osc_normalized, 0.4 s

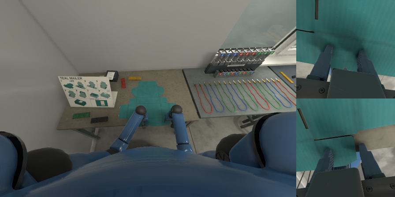R 377 -205 15, 1 7 -100, -3 -100 -7, 51. L 386 25 15, 0 0 -100, -3 -100 0, 50. Base. Camera 93 -5 859, 53 -4 -85, -7 -100 0

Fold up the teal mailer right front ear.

[0.000, 0.073, 0.023, 0.000, 0.000, 0.000, -0.07, 0.000, 0.000, 0.000, 0.000, 0.000, 0.000, -0.05, 0.000, 0.000, 0.000]
